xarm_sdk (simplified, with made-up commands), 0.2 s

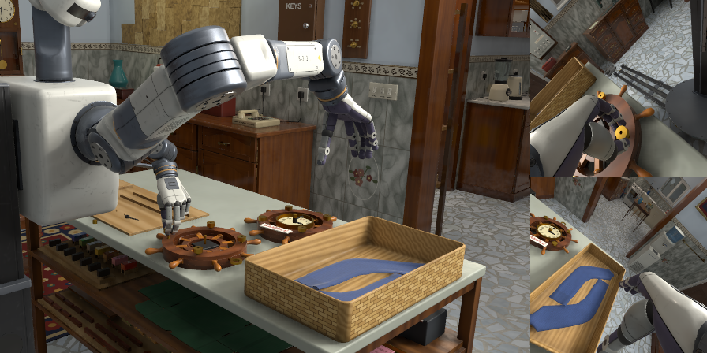R 435 -449 353, 0 0 -100, 100 0 0, 96, tips 15 -12 123, 21 106 124, 4 106 125, -13 107 122, -28 104 102. L 381 71 66, -2 0 -100, 27 96 -1, 16, tips 16 -31 124, 24 -63 125, 7 -61 125, -10 -43 56, -22 -41 51. Base. Camera -487 -1147 599, 69 68 -25, 71 -70 3
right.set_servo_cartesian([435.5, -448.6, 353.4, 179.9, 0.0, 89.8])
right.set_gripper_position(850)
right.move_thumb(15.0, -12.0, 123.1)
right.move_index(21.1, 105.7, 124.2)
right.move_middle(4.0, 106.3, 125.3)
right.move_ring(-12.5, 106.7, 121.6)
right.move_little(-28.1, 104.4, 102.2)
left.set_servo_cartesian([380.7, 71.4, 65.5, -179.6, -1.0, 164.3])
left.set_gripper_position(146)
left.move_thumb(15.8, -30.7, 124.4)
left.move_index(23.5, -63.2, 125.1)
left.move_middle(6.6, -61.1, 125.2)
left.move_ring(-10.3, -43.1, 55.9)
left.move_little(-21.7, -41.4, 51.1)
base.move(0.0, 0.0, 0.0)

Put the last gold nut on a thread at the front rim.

right.set_servo_cartesian([435.3, -448.6, 353.5, 179.9, 0.0, 89.8])
left.set_servo_cartesian([380.7, 71.5, 62.1, -179.6, -1.0, 164.3])
left.set_gripper_position(10)
left.move_thumb(16.6, -44.8, 120.3)
left.move_index(22.2, -56.0, 123.0)
left.move_middle(6.4, -54.3, 122.5)
left.move_ring(-10.7, -42.8, 55.3)
left.move_little(-20.9, -40.7, 51.6)
